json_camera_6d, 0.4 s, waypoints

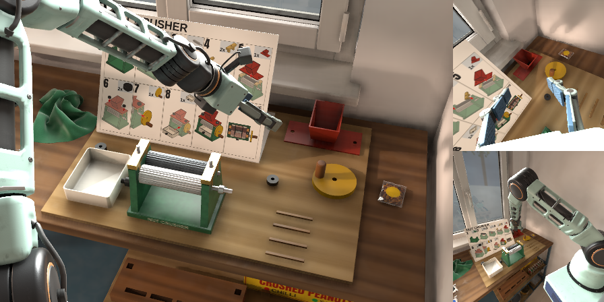R 68 -86 1160, 56 24 79, 56 59 -58, 93. Base. Camera 948, 0 -72 -70
{"arm": {"position": [0.068, -0.086, 1.160], "rotation": [0.607, -0.769, -0.199, 0.562, 0.593, -0.577], "gripper": 0.093}, "base": [0.000, 0.000, 0.000]}

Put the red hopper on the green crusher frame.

{"arm": {"position": [0.185, -0.099, 1.228], "rotation": [0.340, -0.929, -0.149, 0.853, 0.371, -0.366], "gripper": 0.093}, "base": [0.000, 0.000, 0.000]}
